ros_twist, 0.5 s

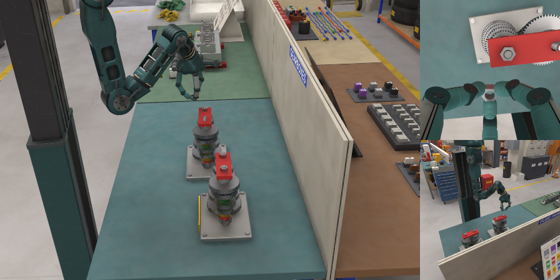R 348 123 252, 0 1 -100, -72 -70 -1, 13, tips 0 -15 152, 13 7 152, -13 8 152. Base. Camera 201 -1336 914, 12 86 -50, 99 -16 -4

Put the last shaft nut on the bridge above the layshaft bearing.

twist: {linear: {x: 0.046, y: -0.190, z: -0.003}, angular: {x: -0.01, y: 0.00, z: -0.59}}
gripper: {position: 0.000}
thumb: {thumb_x: 0.000, thumb_y: 0.000, thumb_z: 0.000}
index: {index_x: 0.000, index_y: 0.000, index_z: 0.000}
middle: {middle_x: 0.000, middle_y: 0.000, middle_z: 0.000}
cmd_vel: {linear: {x: 0.000, y: 0.000}, angular: {z: 0.000}}
